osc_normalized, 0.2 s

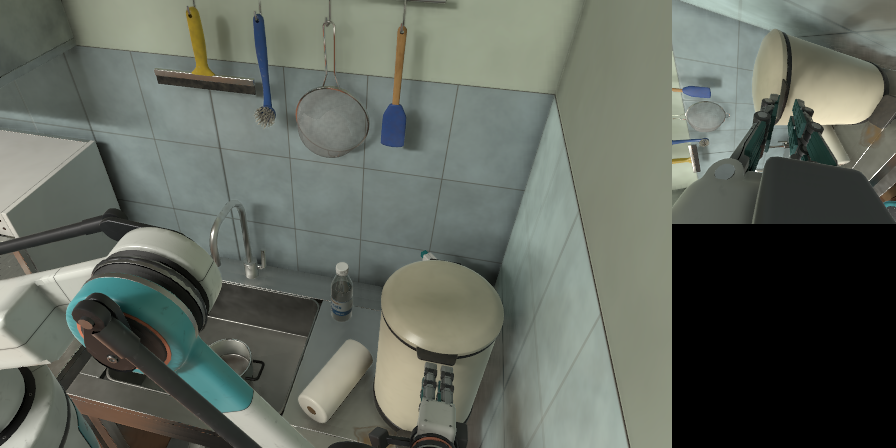R 609 -453 373, 81 47 -34, -30 -17 -94, 22. Camera 153 -650 1130, 55 53 -65, 70 -72 0

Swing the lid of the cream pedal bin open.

[0.031, 0.023, -0.011, 0.000, 0.000, 0.000, 0.64]
